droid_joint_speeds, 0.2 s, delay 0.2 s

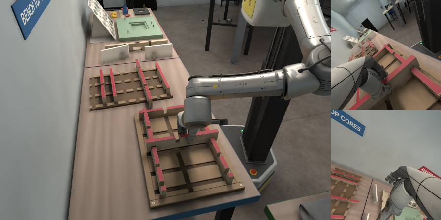R joints 91 56 -52 103 -107 96 -117, 595 -110 1357, 0 0 -100, 100 0 0, 104, tips 9 -10 133, 25 112 135, 7 113 135, -11 113 131. L joints -12 71 -4 99 105 -69 -85, 383 543 909, 4 2 -100, -18 98 1, 10, tips 17 -39 134, 25 -65 135, 6 -64 135, -11 -63 131. Torso joints 875. Base. Camera 428 1145 1526, 5 -78 -63, -100 -6 -1

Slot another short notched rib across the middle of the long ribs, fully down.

[0.00, 0.00, 0.00, 0.00, 0.00, 0.00, 0.01, 0.00, 0.000, 0.000, 0.000, 0.000, 0.000, 0.000, 0.000, 0.000, 0.000, 0.000, 0.000, 0.000, 0.03, -0.05, -0.04, -0.07, -0.03, 0.00, -0.05, 1.00, 0.000, 0.000, 0.007, 0.000, 0.000, 0.000, 0.000, 0.000, 0.000, 0.000, 0.000, 0.000, 0.000, 0.000, 0.000, 0.00]
